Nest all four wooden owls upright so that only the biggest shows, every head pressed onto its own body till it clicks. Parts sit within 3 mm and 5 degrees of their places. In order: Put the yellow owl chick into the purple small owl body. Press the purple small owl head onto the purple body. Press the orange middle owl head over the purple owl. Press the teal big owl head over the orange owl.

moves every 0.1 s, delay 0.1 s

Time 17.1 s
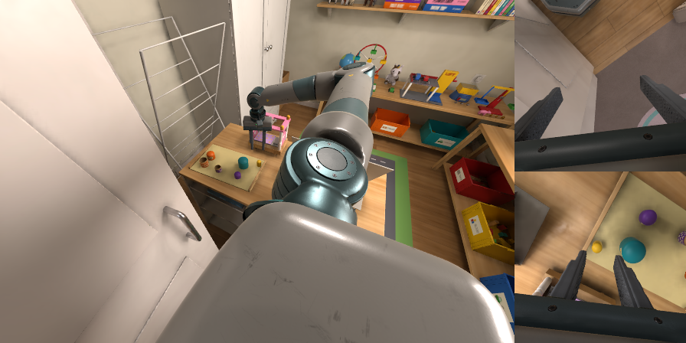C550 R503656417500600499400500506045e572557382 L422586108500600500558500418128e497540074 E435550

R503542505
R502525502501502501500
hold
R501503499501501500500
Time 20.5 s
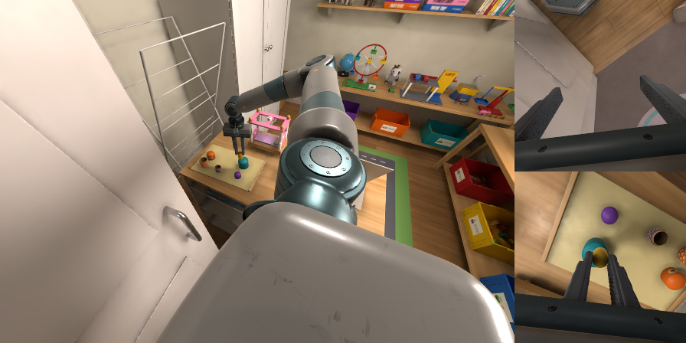C550 R476662414500600500401500510025e548556391 L422586108500600500558500418128e497540074 E435550

R432504486
R437510487
R451515490
R467516493
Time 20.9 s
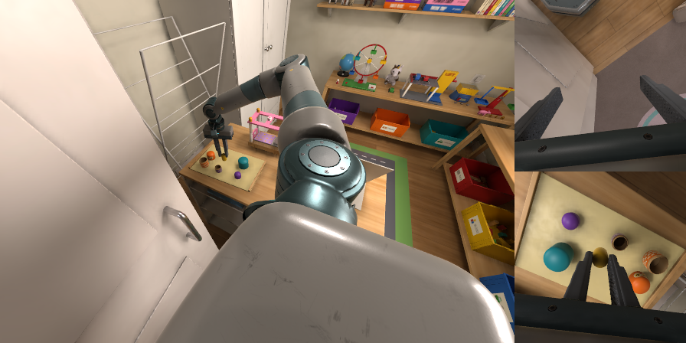C550 R455662411501600500401501510025e529557394 L422586108500600500558500418128e497540074 E435550

R483512496
hold
hold
hold
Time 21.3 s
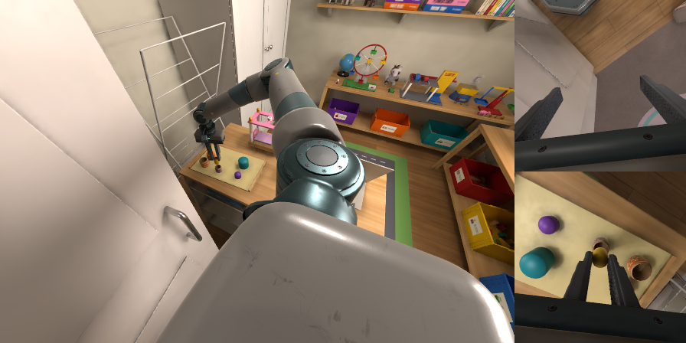C550 R447667409500600500401500510025e520559394 L423586107500600500558500418128e498540074 E435550

hold
hold
R500505500
R500511500
R500520500
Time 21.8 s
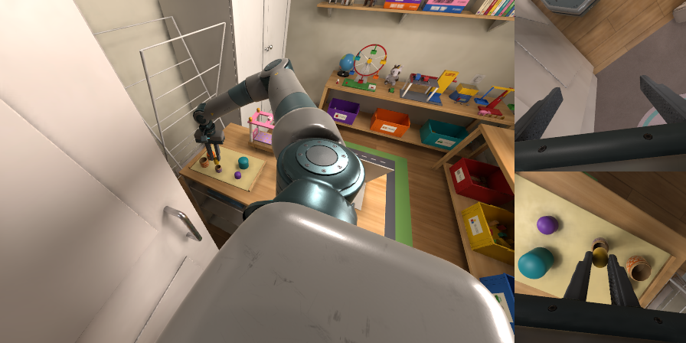C550 R447667409500600500401500510025e520559394 L423587107500600500558500418128e497540074 E435550

R501525500
R501528499
R501527500
R501524500
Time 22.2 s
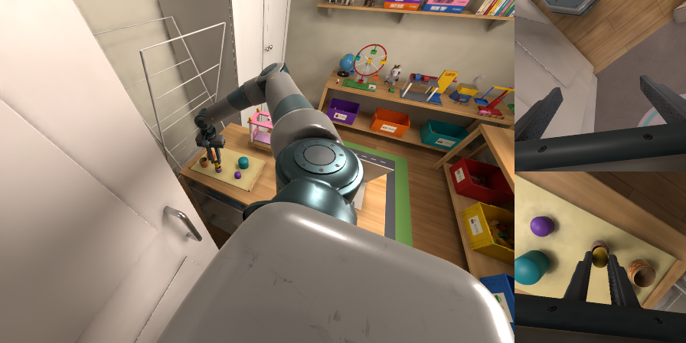C550 R446674409500600500401500510025e517562393 L423586107500600500558500418128e497540074 E435550

R501520500
hold
R501506499
hold
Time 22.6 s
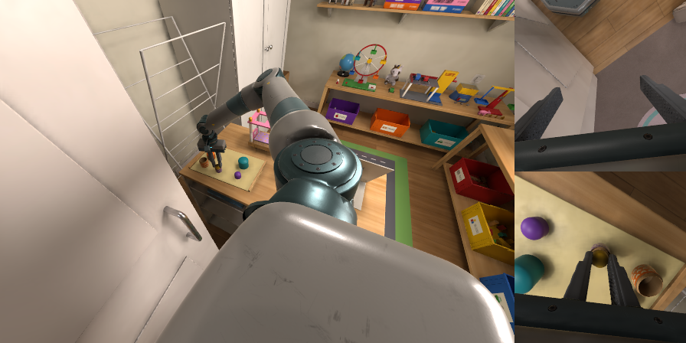C550 R446681409500600500401500510025e515566393 L423586107500600500558500418128e497540074 E435550

hold
hold
R500499500500500500514
hold
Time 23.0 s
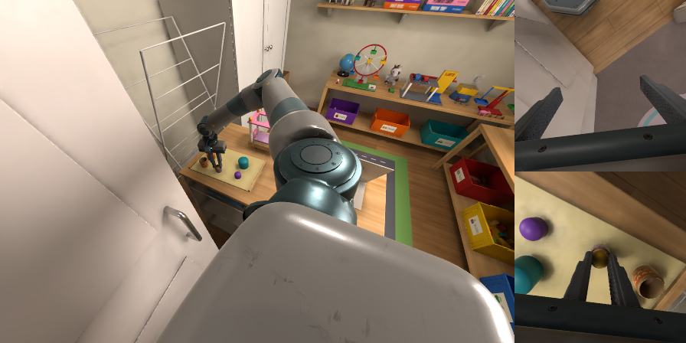C550 R447682409500600500401500510025e515566393 L423586107500600500558500418128e497540074 E435550

hold
hold
R501498499
R501493499
R502485499
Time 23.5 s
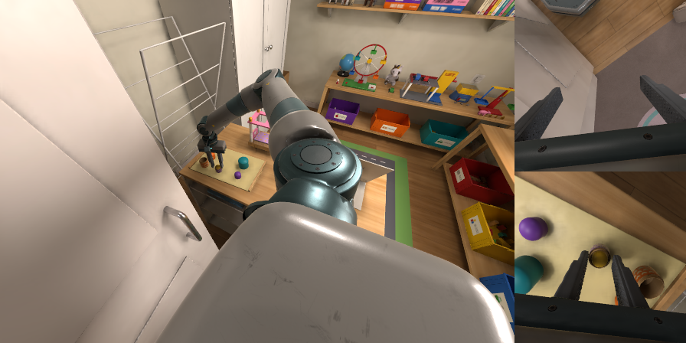C550 R446682409500600500401500510039e514566393 L423586107500600500558500418128e497540074 E435550

R506471498e513483503
R513461495
R527460490
R541466484500500500517
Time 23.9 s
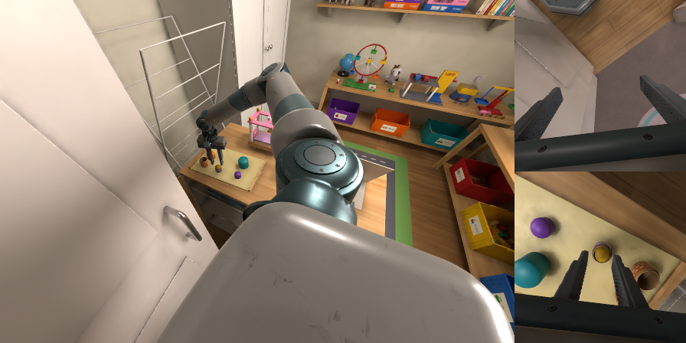C550 R448673408500600500401500510039e518562393 L423586107500600500558500418128e498540074 E435550

R553480480
R557494478
R555510479
R548522481
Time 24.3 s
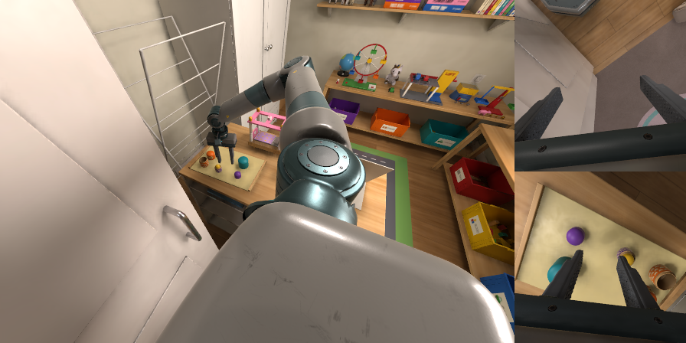C550 R463667403500600501401500510056e535558393 L422586107500600500558500418128e497540074 E435550

R535526487
R521524492
R510516496
hold
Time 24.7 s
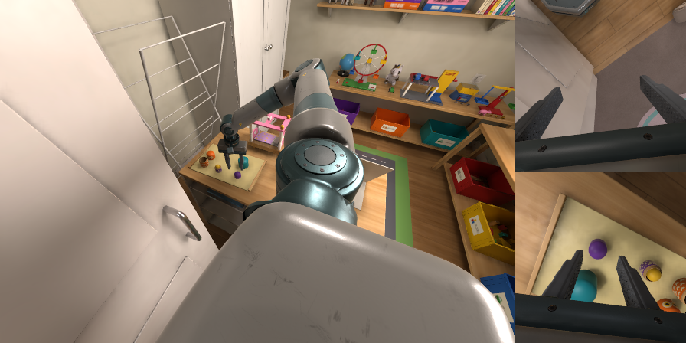C550 R474674399500600500401500510056e544559392 L422586108500600500558500418128e497540074 E435550

hold
hold
hold
R501506499
R502514500
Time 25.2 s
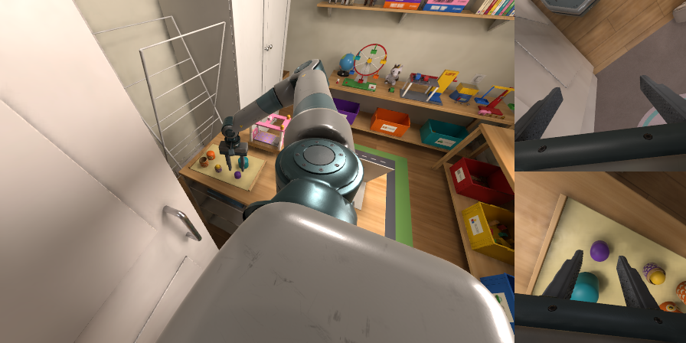C550 R474676399500600500401500510056e543560392 L422586108500600500558500418128e497540074 E435550

R502524500e486504502
R501529500
R501526499
R501519499
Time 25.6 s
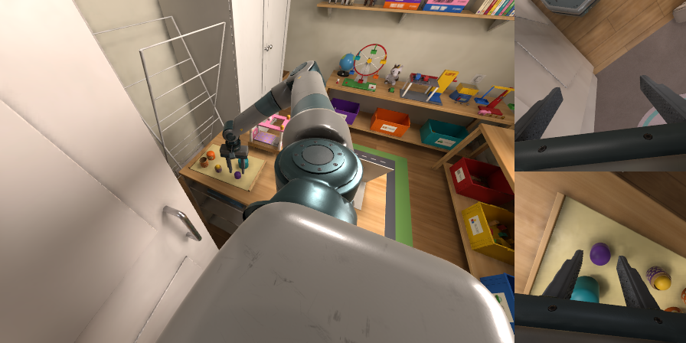C550 R475682399500600500401500510056e540561392 L422586108500600500558500418128e497540074 E435550

hold
hold
hold
R500500500500500501468
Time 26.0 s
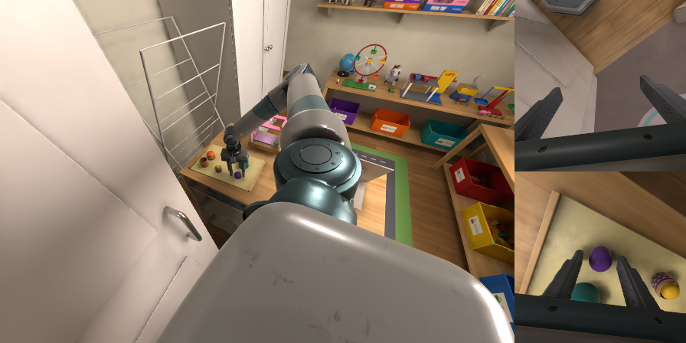C550 R475687399500600500401500510056e538563392 L422587108500600500558500418128e497540074 E435550

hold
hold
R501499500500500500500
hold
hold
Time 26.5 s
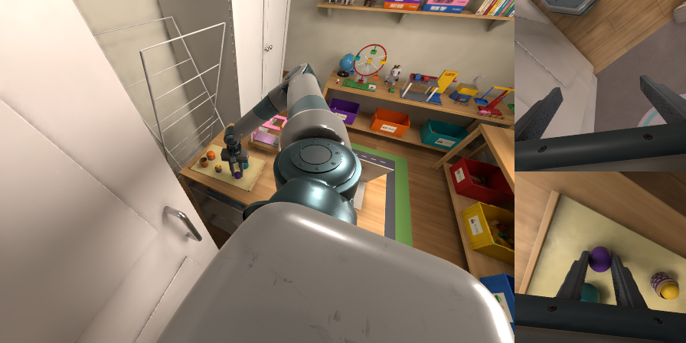C550 R475687399500600500401500510036e538563393 L422587108500600500558500418128e497540074 E435550

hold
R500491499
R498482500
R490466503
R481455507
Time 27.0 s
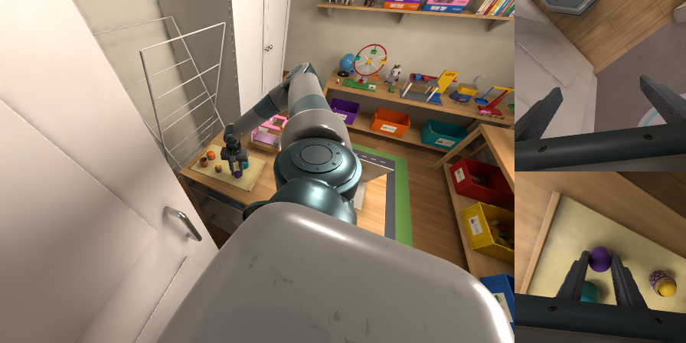C550 R474684399500600500401500510036e539562392 L422586108500600500558500418128e497540074 E435550

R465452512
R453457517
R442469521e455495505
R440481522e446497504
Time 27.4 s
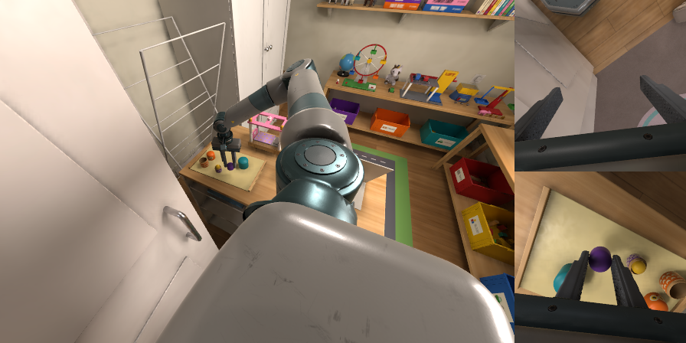C550 R464671403500600500401500510037e537559393 L422586108500600500558500418128e497540074 E435550

R448492518
R462500513
R478502508
hold
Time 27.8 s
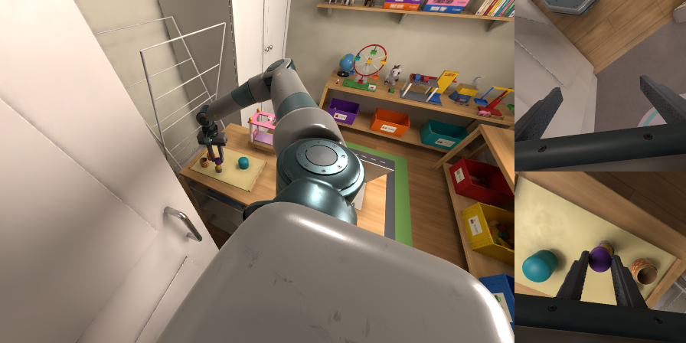C550 R449669408500600500401500510036e522559394 L423587107500600500558500418128e498540073 E435550

hold
hold
hold
hold
R500504499
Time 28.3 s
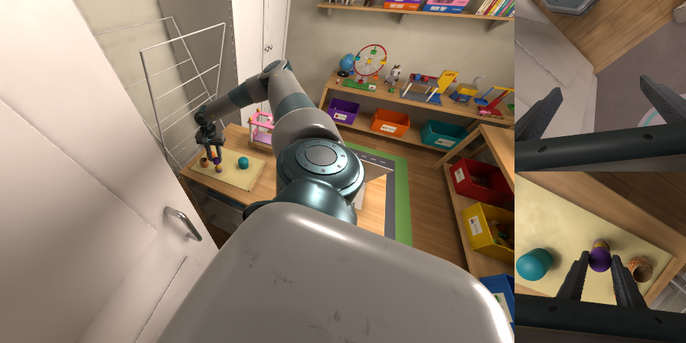C550 R447669409500600500401500510036e519560394 L423587107500600500558500418128e497540074 E435550

R500509499
R500517499
R500523500
R501523500
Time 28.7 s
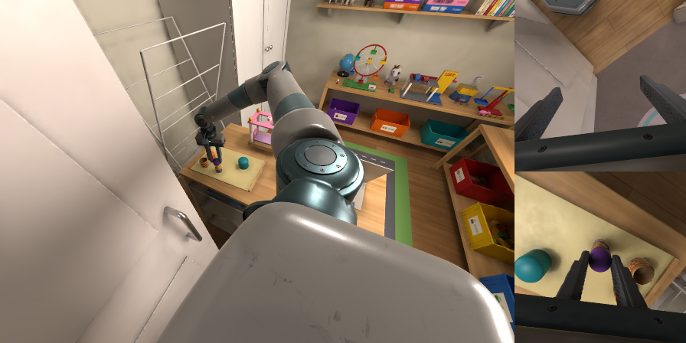C550 R447672409500600500401500510036e518561393 L423587107500600500558500418128e497540074 E435550

R501521500
R501516499
R501514499
R501512500
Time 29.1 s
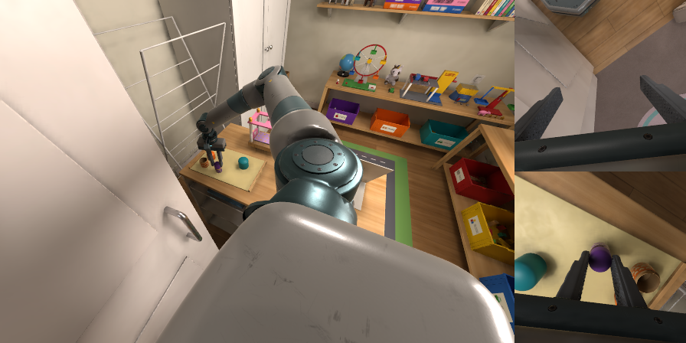C550 R447679409500600500401500510036e516564393 L423587107500600500558500418128e497540074 E435550

R501513499
R501512499
hold
hold
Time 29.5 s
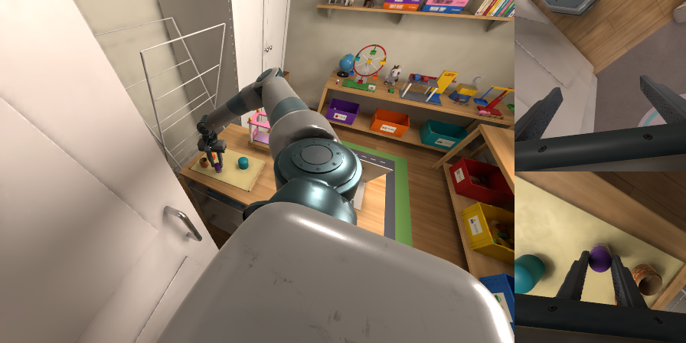C550 R446680410500600500401500510036e514566393 L422587108500600500558500418128e497540074 E435550

hold
R501502500
R501492500
R497474502e504485502
R490456505e501480503
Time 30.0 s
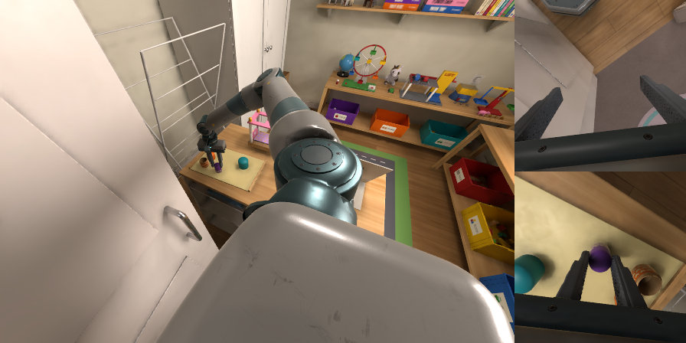C550 R446680409500600500401500510036e515565393 L422587108500600500558500418128e497540074 E435550

R477446511
R466448517500500499500
R454460522
R448473526
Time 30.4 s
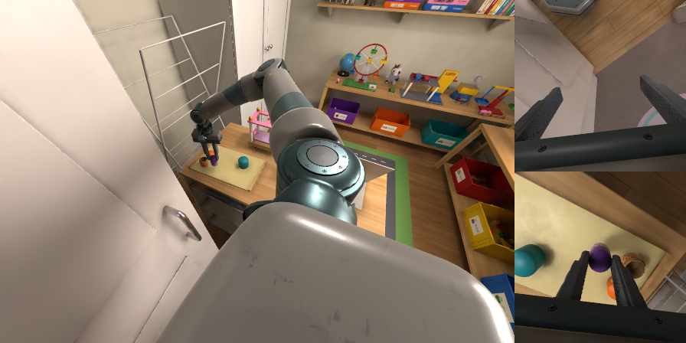C550 R439664413500600500401500510036e510558393 L423585107500600500558500418128e497540074 E435550

R454488523
R466497517
R481500510
hold
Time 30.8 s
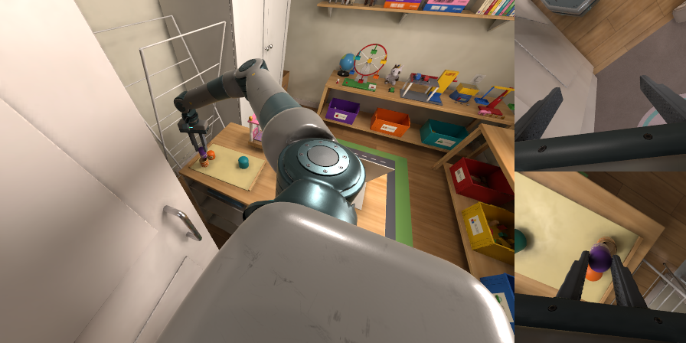C550 R426660419501600499401501510036e498559390 L423586107500600500558500418128e498540073 E435550

hold
hold
R500500500
hold
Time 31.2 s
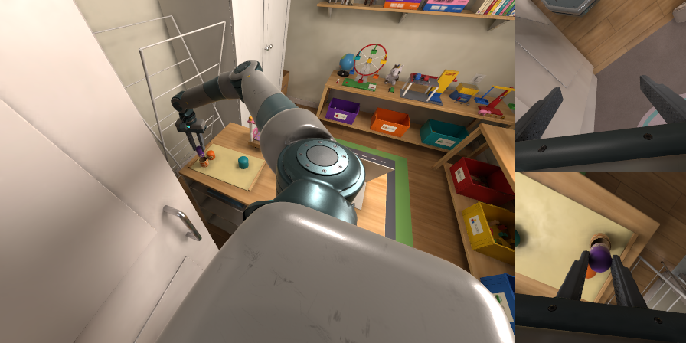C550 R424660420500600500401500510036e496560390 L423585107500600500558500418128e497540074 E435550

hold
hold
R502504499
R502510500
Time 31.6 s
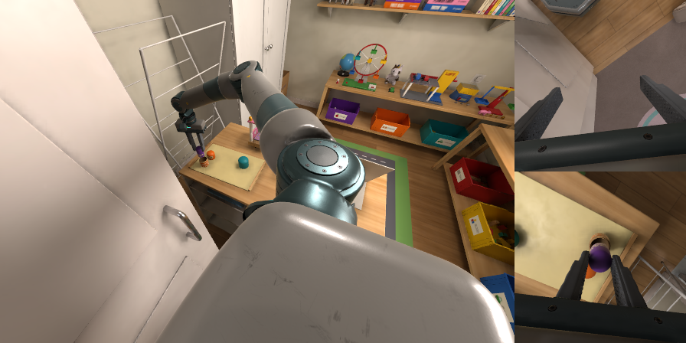C550 R424660420500600500401500510036e496560390 L423586107500600500558500418128e497540074 E435550

R502518500
R501523500
R501525499
R501525499
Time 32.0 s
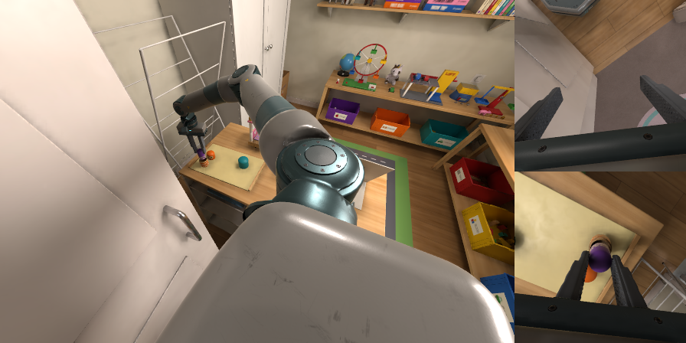C550 R424666420501600500401501510036e495562390 L423586107500600500558500418128e497540074 E435550

R501524499
R501524500501500501500
R501521500
R501518499
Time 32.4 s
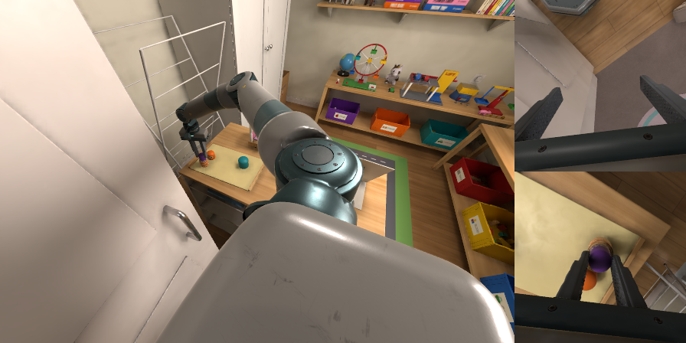C550 R424673420500600500401500510036e493567388 L423586107500600500558500418128e498540074 E435550

R500511500
R501506500
hold
hold
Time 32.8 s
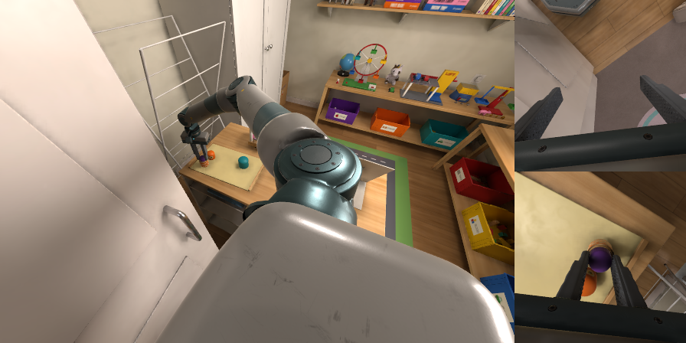C550 R424677420500600500401500510036e492570388 L423586107500600500558500418128e498540074 E435550

hold
R501499499500500500514
hold
hold
hold
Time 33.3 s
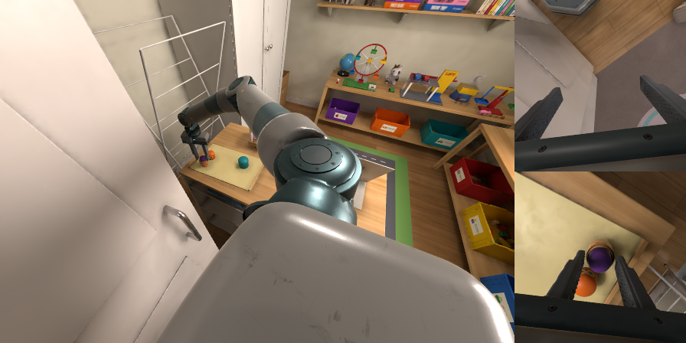C550 R424678420500600500401500510050e492570388 L423586107500600500558500418128e498540074 E435550

R501498500
R501493500
R501485500
R501472502e504483504
R504461506e507477506
R510462519
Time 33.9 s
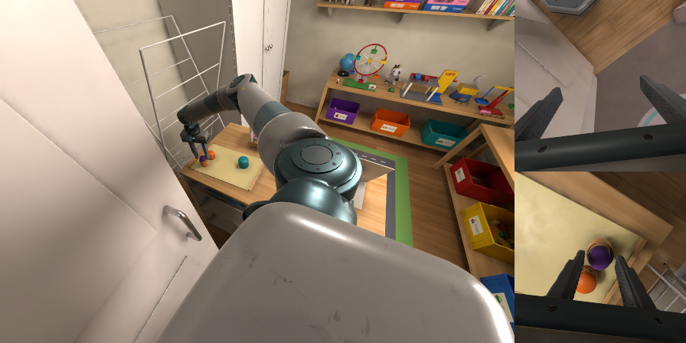C550 R424674420500600501401500510050e493568388 L423586107500600500558500418128e498540074 E435550

R517473533499500500517
R521494540
R519513539
R514523528
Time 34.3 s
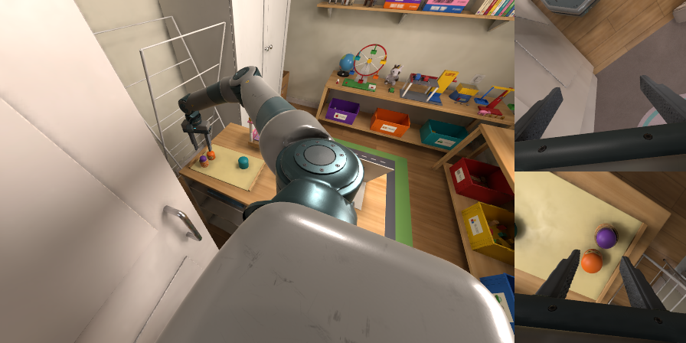C550 R428665428500600500401500510067e496564390 L423586107500600500558500418128e497540074 E435550

R508522517
R505515507
hold
hold
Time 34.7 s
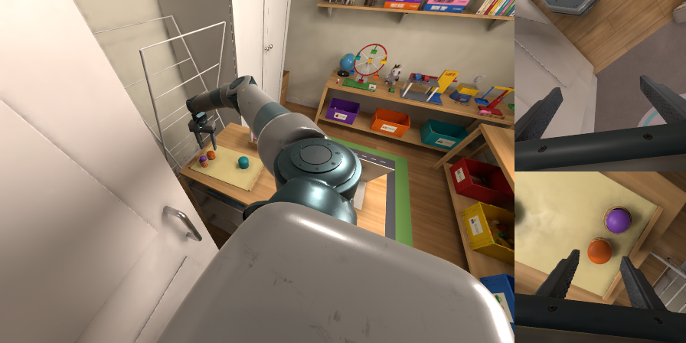C550 R431672435500600499401500510067e493570387 L423586107500600500558500418128e498540073 E435550

hold
hold
hold
R500508500
R500517500
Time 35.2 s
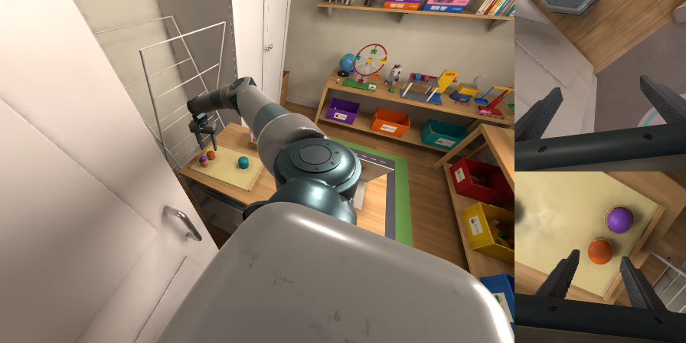C550 R432673436500600500401500510067e493570388 L423586107500600500558500418128e498540074 E435550

R500529500501500500500
R500534500
R500531500
R501522500
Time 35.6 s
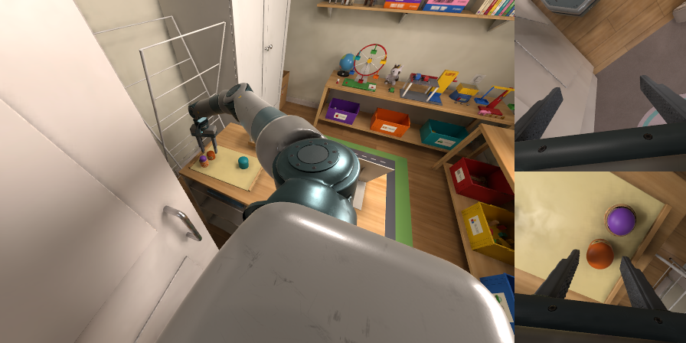C550 R431680436500600500401500510067e489576386 L423586107500600500558500418128e498540074 E435550

R501512500
hold
hold
R500499499500500500468
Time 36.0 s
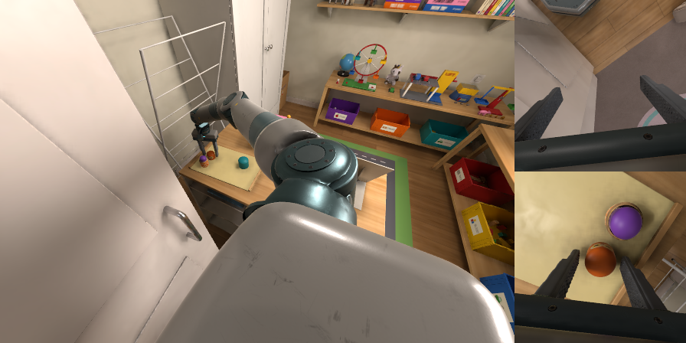C550 R432686436500600500401500510067e487580383 L423586107500600500558500418128e498540074 E435550

R500499499
hold
hold
hold
